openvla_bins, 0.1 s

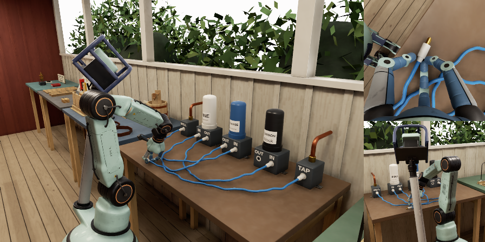R -159 199 1383, -28 74 61, 69 -29 66, 12, tips 0 -28 146, 8 4 148, -5 2 147. Base. Camera 607, -2 -96 -29

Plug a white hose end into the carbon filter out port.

128 129 128 128 128 128 0 128 129 128 128 128 128 128 128 128 128 128 128
